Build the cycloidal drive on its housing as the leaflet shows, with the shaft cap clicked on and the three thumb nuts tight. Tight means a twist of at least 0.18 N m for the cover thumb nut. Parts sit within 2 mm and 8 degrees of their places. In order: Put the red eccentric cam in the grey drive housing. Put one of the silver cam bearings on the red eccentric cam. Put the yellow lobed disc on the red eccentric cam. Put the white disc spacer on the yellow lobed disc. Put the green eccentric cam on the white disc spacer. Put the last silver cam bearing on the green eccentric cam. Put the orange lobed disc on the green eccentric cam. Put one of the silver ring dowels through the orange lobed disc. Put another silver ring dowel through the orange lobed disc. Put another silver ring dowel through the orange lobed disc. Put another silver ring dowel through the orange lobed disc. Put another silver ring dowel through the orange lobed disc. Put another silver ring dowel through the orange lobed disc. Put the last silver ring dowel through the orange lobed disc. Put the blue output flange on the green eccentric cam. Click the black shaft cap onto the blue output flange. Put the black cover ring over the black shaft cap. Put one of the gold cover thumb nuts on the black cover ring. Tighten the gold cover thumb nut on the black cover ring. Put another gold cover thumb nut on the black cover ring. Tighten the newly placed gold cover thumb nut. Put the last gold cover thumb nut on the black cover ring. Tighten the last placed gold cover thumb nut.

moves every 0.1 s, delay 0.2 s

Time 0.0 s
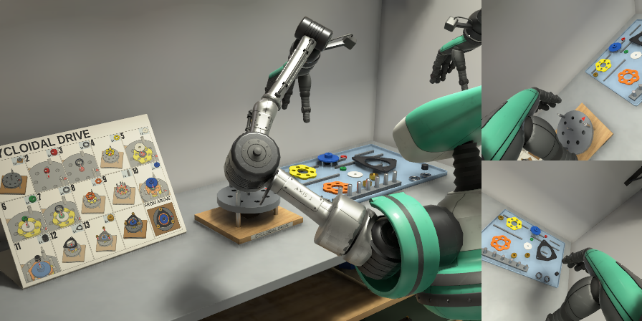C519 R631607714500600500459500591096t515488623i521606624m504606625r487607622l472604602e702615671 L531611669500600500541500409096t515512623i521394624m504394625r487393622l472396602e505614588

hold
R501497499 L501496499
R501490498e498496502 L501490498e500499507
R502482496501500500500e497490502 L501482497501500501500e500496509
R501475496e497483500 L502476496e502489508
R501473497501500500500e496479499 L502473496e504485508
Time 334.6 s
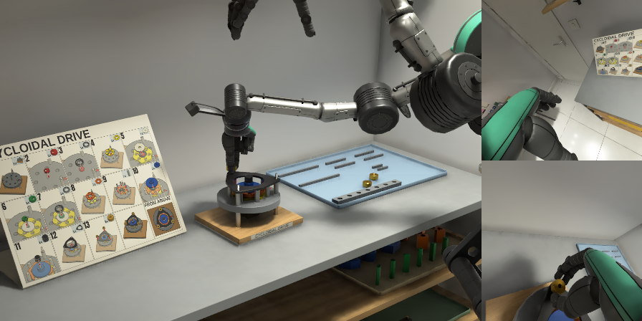C519 R495655691500600500493500600021t515528624i524565625m506564625r490543556l478542551e584616681 L513545552500600500600500502096t515512623i521394624m504394625r487393622l472396602e576562517

R501499500501447500500m500503500
R500499500501447500500t500498500r500498502l500499502
R500499500500448500500t501499500i500501500m500501500r500499504l500499503e525493535
R500498500499448501500r500497505l501498506
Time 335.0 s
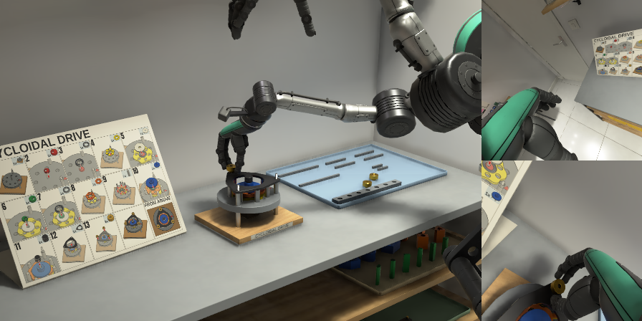C519 R496655691501600501426500567028t514525624i524568625m506568625r490543556l478542551e598620696 L513545553500600500600500502096t515512623i521394624m504394625r487393622l472396602e576562516

R500498500499448501500r500499506l501499503
R499498501499448501500
R498499501499448500500r500500504l500500502
R498499501500449500500r500500502
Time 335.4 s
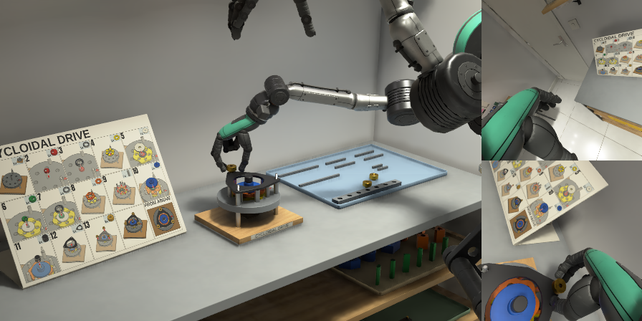C519 R496655691501600501400501498029t515525624i524568625m506568625r490540562l479540556e602615706 L513545553500600500600500502096t515512623i521394624m504394625r487393622l472396602e576562517

R498499500499450501500r500500502
R498499500499451501500r500500502l500500502
R499499499499466501500
R500498499
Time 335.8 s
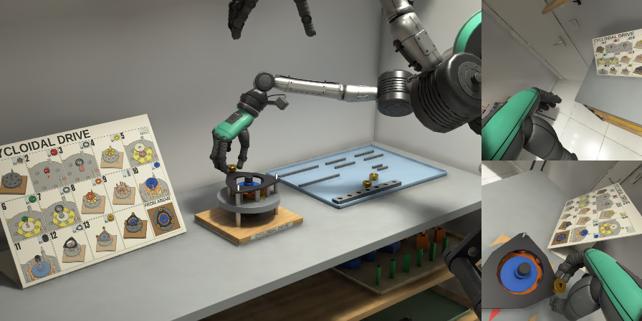C519 R495655691500600500428501430029t515525624i524568625m506568625r490540565l478540557e591608701 L513545552500600500600500502096t515512623i521394624m504394625r487393622l472396602e576562517

Rl501499501
R501499500500500500500
hold
Rt500502500i500499500m500499500
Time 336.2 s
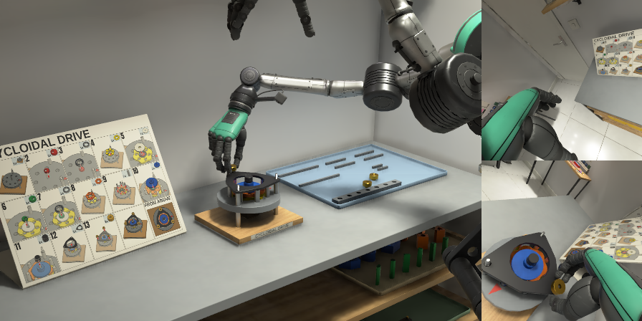C519 R495655691500600500445500417029t515525624i524568625m506568625r490540566l479539559e587605699 L513545552500600500600500502096t515512623i521394624m504394625r487393622l472396602e576562517

R499499500500501500500t500505500i500495500m500495500
R500499500500503500500
Rt500504500i500495500m500495500
Rt500499500i500495500m500495500
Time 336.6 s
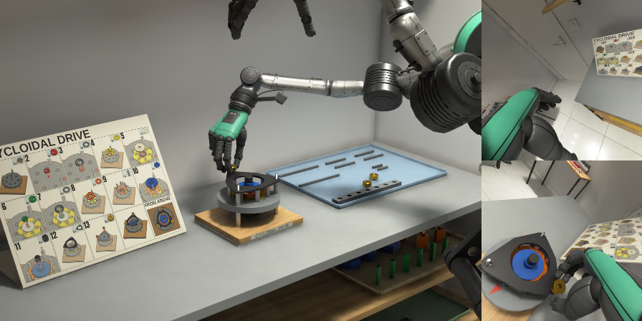C519 R495655691500600500444500417023t515527624i524566625m506566625r490540566l479539559e588606699 L513545552500600500600500502096t515512623i521394624m504394625r487393622l472396602e576562517

R500500500500503500500t501500500i500499500m500499500
R500500500500507500500t501506499i499497499m500498499r500500499
R501500501500522500500t502514496i499495498m499496497r500500497l500500498
R501500501500539500500t502519495i498493498m499493497
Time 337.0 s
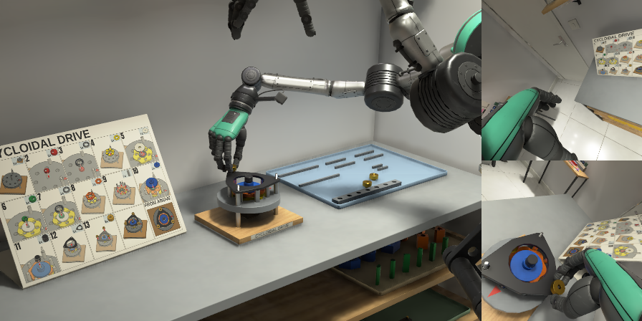C519 R495655691500600500440500420021t514527625i524563626m507563626r490540566l479539559e589607700 L513545552500600500600500502096t515512623i521394624m504394625r487393622l472396602e576562517

R502499500500548500500t502517495i498492498r500500497l501500497
R502499499499551500500i498491497m500492497r500500497l501501497
R501499499499551500500i499490497r500500497
R500499499499551500500r500500497l500500498
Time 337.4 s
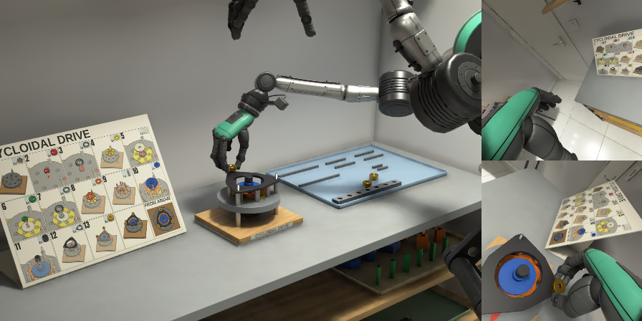C519 R496655691501600501406501465017t515531624i524564626m506563625r490540563l479539557e601613707 L513545553500600500600500502096t515512623i521394624m504394625r487393622l472396602e576562517

R501499499499551500500r500500497l500500498
R501499499500551500500
R500500499500552500500r500501497l500501498
R500500499500552500500
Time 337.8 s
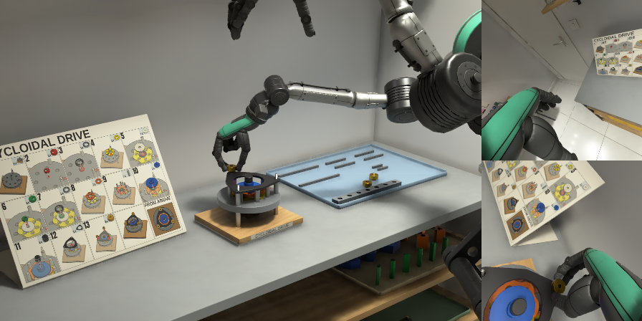C519 R496655691500600499407500538017t515531624i525564625m506563625r490540560l479540554e600617701 L513545552500600500600500502096t515512623i521394624m504394625r487393622l472396602e576562517

R500500499500552499500
R500500499499552499500i498491497r499501499l500501499
R500500499499551499500
R500500500500549498500
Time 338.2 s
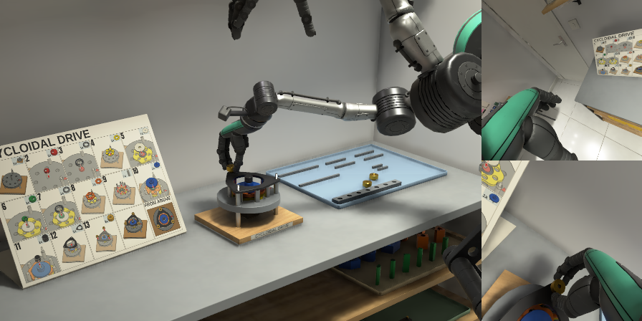C519 R496655691499600499459500591017t514530624i525563625m506562625r490541557l479541552e588618686 L513545552500600500600500502096t515512623i521394624m504394625r487393622l472396602e576562517

R501500499500535498500t503517495i498492498m500493498r500501499l500501499
R501500499500516499500
R501500499500504499500
hold
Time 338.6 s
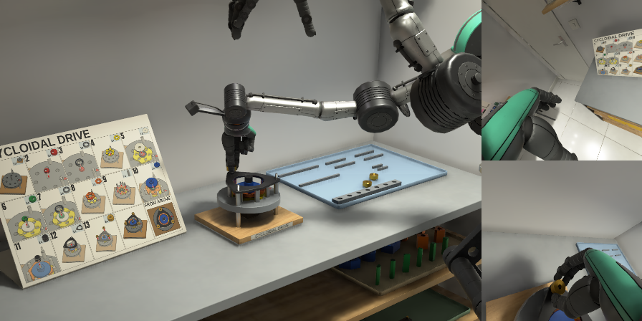C519 R495655691499600500516500599017t514530624i524562625m506562625r490542557l478542551e577609673 L513545552500600500600500502096t515512623i521394624m504394625r487393622l472396602e576562517

Rt503515496i499493498m500494498r500501499
R500500499500498500500t501507498i499497499m500497499r500501500
R501500499500494500500t499500500i499500500m500501500r500499500
R501500500500480500500t499499500i500501500m500501500r500499500
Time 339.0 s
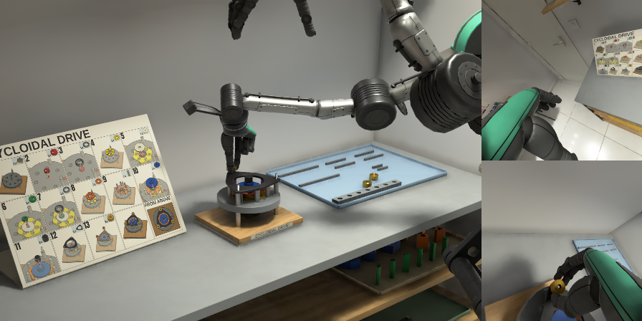C519 R496655691500600500517500599018t515530624i524563626m507562625r490542556l478542551e577609673 L513545552500600500600500502096t515512623i521394624m504394625r487393622l472396602e576562517

R500500501500462500500t499498500i500501500m500502500e527522533
R500500501500451500500t499497500i500501500m500502500
R501499500500448500500t500496500i500503500m500504500
R501499500501448500500i500503500
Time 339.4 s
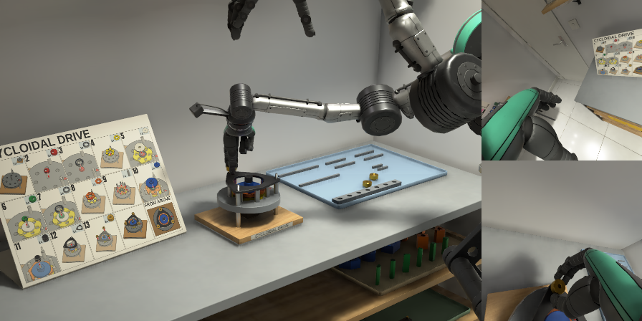C519 R495655691500600500478500598022t514527624i524565626m506564625r490542556l478542551e587617685 L513545552500600500600500502096t515512623i521394624m504394625r487393622l472396602e576562516

R500499500501448500500t500498500e530500539
R500499500500448500500i500502500m500502500r500500502l500499501
R500499501499448500500r500499504l500499503
R499498502499448501500t501500500l501498505
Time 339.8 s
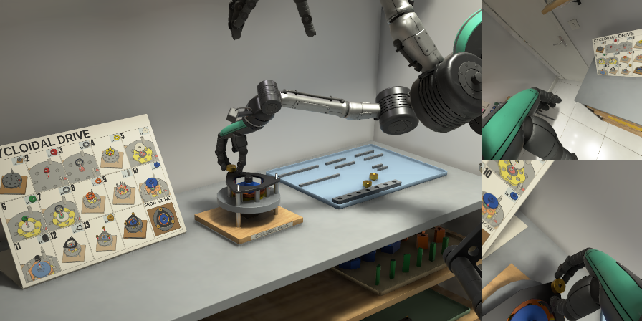C519 R496655691501600501417500555029t514524624i524568626m506568625r490542556l478542551e599618700 L513545552500600500600500502096t515512623i521394624m504394625r487393622l472396602e576562516

R499498502499449501500r500499506l500499504
R499498502499449501500l501498505
R498498502499449501500r500500504
R498499502500449501500r500500502l501499503
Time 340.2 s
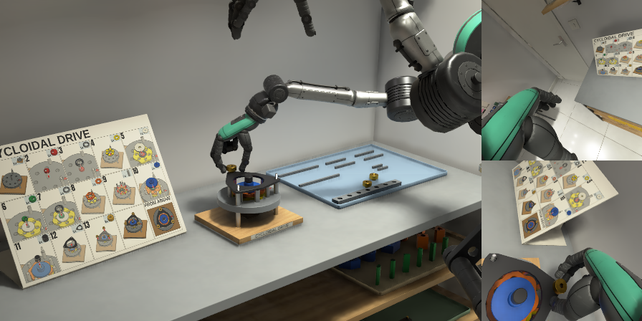C519 R496655691501600501402501483030t515524624i524569626m506569625r490540562l478540556e601613706 L513544553500600500600500502096t515512623i521394624m504394625r487393622l472396602e576562516

R498499501500450500500r500500502
R498499500499463500500r500500502
R499498498499483501500
hold
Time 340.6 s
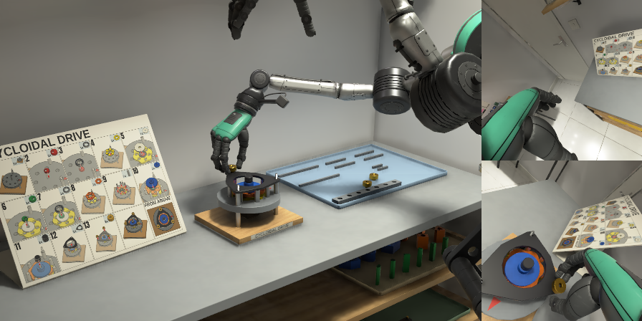C519 R495655691501600500438501421030t515524624i524569626m506569625r490540565l479539559e588605699 L513545553500600500600500502096t515512623i521394624m504394625r487393622l472396602e576562516

hold
hold
hold
R500500500500501500500t500504500i500495500m500496500
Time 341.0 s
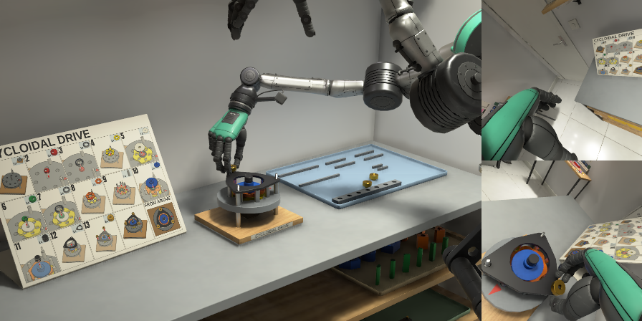C519 R495655691500600500445500417030t515524624i524569626m506569625r490540566l479539559e587605699 L513545552500600500600500502096t515512623i521394624m504394625r487393622l472396602e576562516

R500500500500502500500t500505500i500493500m500495500
R500499501500502500500t500505500m500495500
R500499501500502500500t500505500i500493499m500495500
R500499500500504500500t500499500i500498499m500495500
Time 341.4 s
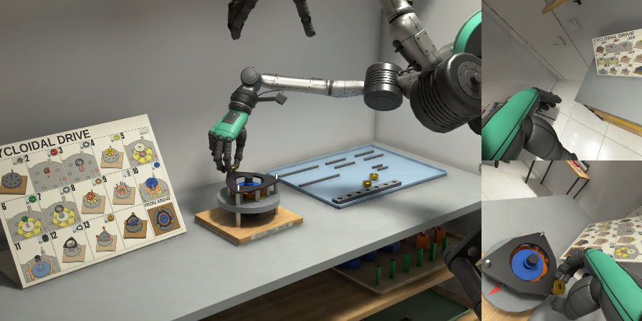C519 R495655691500600500443500418022t515528624i524564626m506565625r490540566l479539559e588605699 L513545552500600500600500502096t515512623i521394624m504394625r487393622l472396602e576562516

R501500500500509500500m500494500
R501500501500525500500t501507498i499495498m500498498r500500499
R501500501500542500500t501514496i498492498m499495497r500500497l500500498
R502499501499550500500t502520494i498489497m499493495
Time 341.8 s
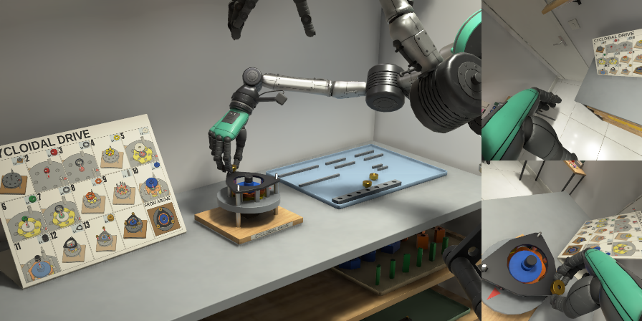C519 R495655691500600500434500425021t515527625i524563625m507562626r490540566l479539559e593608702 L513545552500600500600500502096t515512623i521394624m504394625r487393622l472396602e576562516

R502499500499551500500t501517495m499492496r500500497l501500497
R501499499499550500500m500491496r500500497
R501499499500551501500r500500497l501501497
R501499499500551500500r500500497
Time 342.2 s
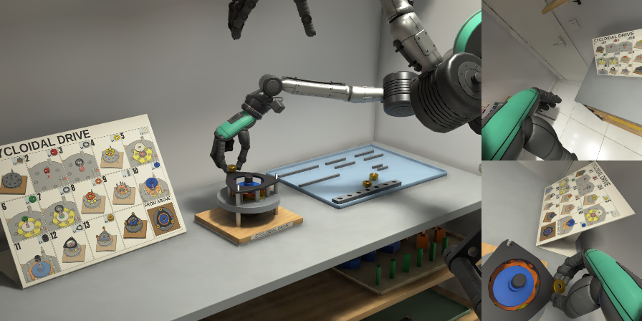C519 R495655691501600500401501487017t514531624i524563626m506563625r490540563l479539557e602613707 L513545553500600500600500502096t515512623i521394624m504394625r487393622l472396602e576562516

R501499499500551500500t503515496r500500497l500500498
R501499499500552500500l500500498
R501500499500552499500r500501497l500500498
R501500499500551499500
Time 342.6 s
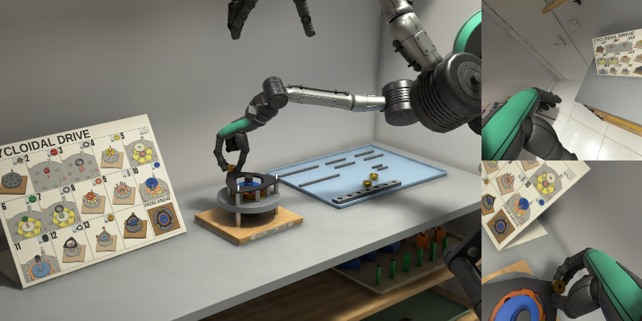C519 R495655691499600499418500558017t514530624i524562626m507562625r491540559l479540554e597618698 L513545553500600500600500502096t515512623i521394624m504394625r487393622l472396602e576562517

R501500499500551499500t502517495m499493497l500501499
R500500499500551499500
R500500499500548498500r499501499l500501499
R501500498501531498500
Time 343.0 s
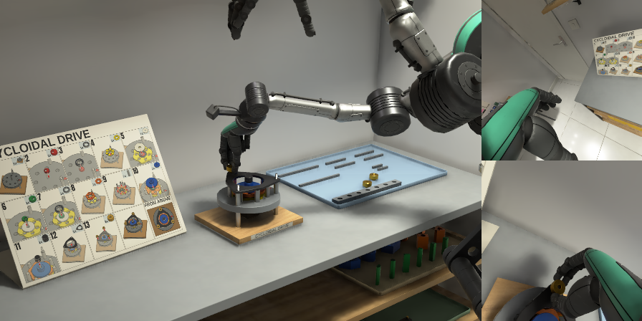C519 R495655691499600499480501598017t514529624i524562626m506561625r491541557l479540552e583615680 L513545552500600500600500502096t515512623i521394624m504394625r487393622l472396602e576562516

R501500499501512499500
hold
Rt503514496i498491497m500495498r500502499l500501499
R501500499t503513497m500496499
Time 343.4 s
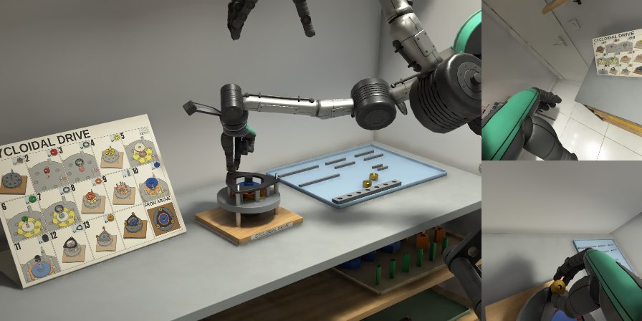C519 R495655691499600500517500599017t514529624i524561625m506562625r490542556l478541551e577609673 L513545552500600500600500502096t515512623i521394624m504394625r487393622l472396602e576562516

Rt503512497i498492498
R501500499500499499500t501507498i499495498m500498499r500499500
R501500499500496499500t500501500i500499500m500499500l500499501
R501500500500485500500t499499500i500500499m500500499e511511516
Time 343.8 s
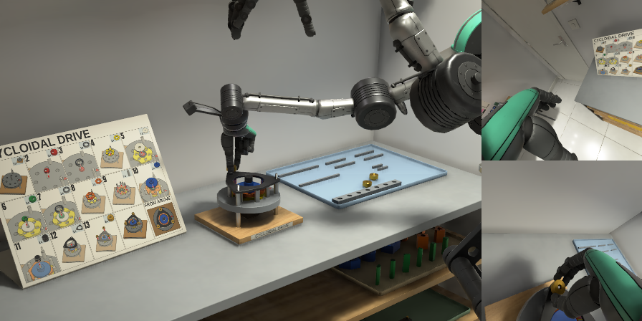C519 R495655691500600500516500599018t514529624i524562626m506562625r490543555l478542550e577609673 L513545552500600500600500502096t515512623i521394624m504394625r487393622l472396602e576562516

R501500500500467500500t499498500i500501500m500501500
R500500500500454500500t499498500i500501500m500502500
R500499500500449500500t500497500i500502500m500503500
R500499500500448500500i500505500m500505500r500500503l501499502
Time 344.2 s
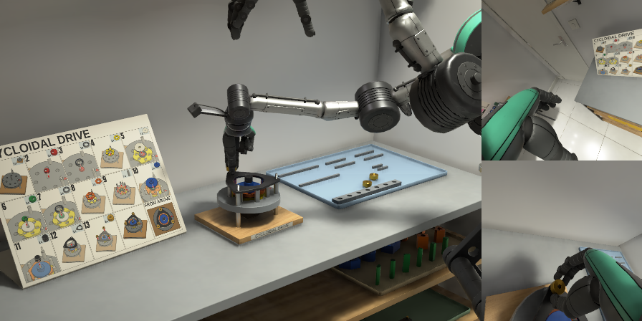C519 R496655691500600500483500599021t514527625i524565626m506563625r490542556l478541551e586616684 L513545552500600500600500502096t515512623i521394624m504394625r487393622l472396602e576562516

R501499501500448501500i499505499r500499504l501499503e532501541
R500499501500449501500t501499500i499503500r500498508
R500498501500449500500l501499505
R500499501499449500500i500499500
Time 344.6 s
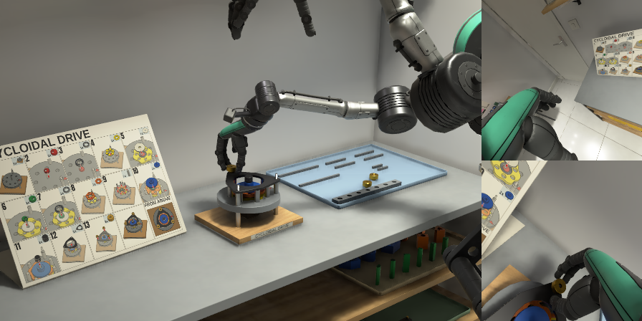C519 R496655691501600501420500560029t514525625i524569625m506568625r490541559l478540553e599617700 L513545552500600500600500502096t515512623i521394624m504394625r487393622l472396602e576562516

R499499502499449500500r500500502l500499504
R498498502499449501500r500500502
R498498502499450501500m501500500l500500502
R498499503499452501500
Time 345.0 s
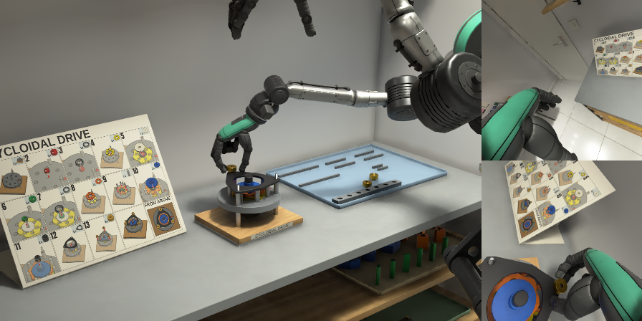C519 R496655691501600501401501488029t515525625i524569625m506569625r490540565l479539558e602612707 L513545552500600500600500502096t515512623i521394624m504394625r487393622l472396602e576562516

R498499502499452500500
R498499500499457500500
R499498499500474500500
hold
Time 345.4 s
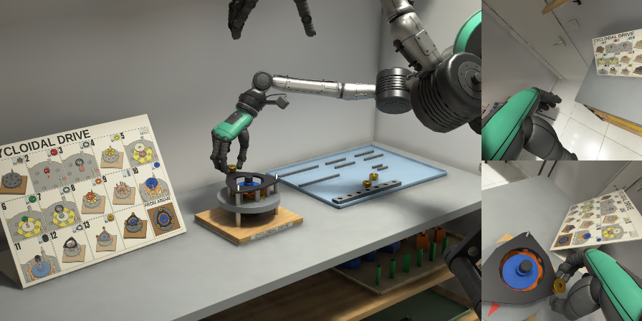C519 R495655691500600500433500426029t515525625i524569625m507568625r490540566l479539560e589606700 L513545553500600500600500502096t515512623i521394624m504394625r487393622l472396602e576562516

hold
R501500500
Rt500504500i500496500m500496500
R500500500500502500500t500506500i500495500m500495500
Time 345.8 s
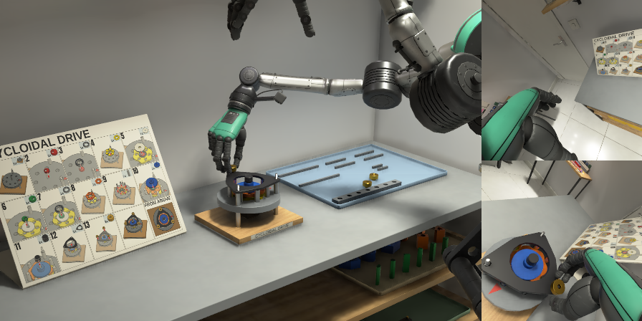C519 R495655691500600500445500417029t515525625i524569625m507568625r490540566l479539560e587604699 L513545552500600500600500502096t515512623i521394624m504394625r487393622l472396602e576562516

R500500500500503500500i500495500
Rt500505500i500495500m500495500
R501499500500501501500t500499500i500500499m500495500
R501500501500504500500t500503499i500499499m500499499
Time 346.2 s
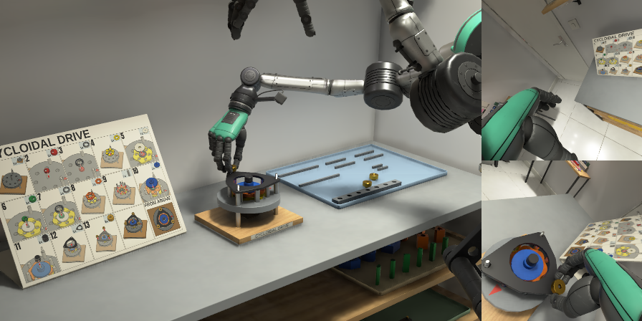C519 R495655691500600500443500418021t515529625i524564626m507564625r490540566l479539560e588605699 L513545552500600500600500502096t515512623i521394624m504394625r487393622l472396602e576562516

R500500501500512500500t501510497i499496499m499497498r500500498l500500499
R501500501500529500500t502517495i499492498m499494496r500500497l501500497
R501499500499544500500t502518495i498491498m499492497
R501499500499549501500r500500497
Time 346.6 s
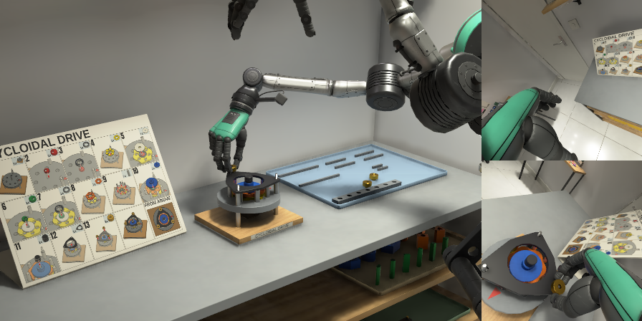C519 R495655691500600501432501427019t515530624i524564625m506563625r490540565l479539559e594608703 L513545552500600500600500502096t515512623i521394624m504394625r487393622l472396602e576562516

R501499499499549501500t502516495i498491497r500500497l501500497
R501499499499549500500i499490497
R500499499499550500500r500500497
R500499499499551500500r500500497l500500498
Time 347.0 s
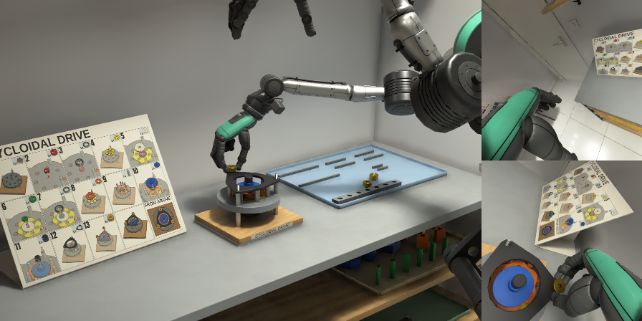C519 R496655691500600500401500489017t515532624i524564625m506563625r490540561l479539556e603613707 L513545552500600500600500502096t515512623i521394624m504394625r487393622l472396602e576562516

R501499499500552500500
R500500499500552500500
R500500499500552499500r500501498l500501499
R500500500499552499500
